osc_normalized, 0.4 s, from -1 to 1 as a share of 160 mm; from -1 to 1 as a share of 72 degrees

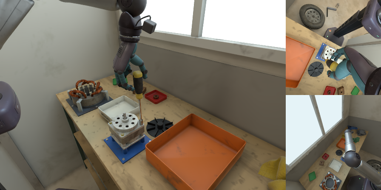R 504 -248 1120, 47 -3 -88, -86 18 -47, 44, tips 15 17 124, 23 77 125, 6 76 125, -10 40 64, -21 39 58. Base. Camera 221 -652 1360, 51 69 -51, 78 -62 -5

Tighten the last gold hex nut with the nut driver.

[0.010, -0.014, 0.015, 0.001, 0.000, 0.662, 0.08, 0.000, 0.000, 0.000, 0.000, 0.000, 0.000, 0.000, 0.000, 0.000, 0.000, 0.002, 0.007, 0.000, 0.001, 0.008, 0.000, 0.000, 0.000]
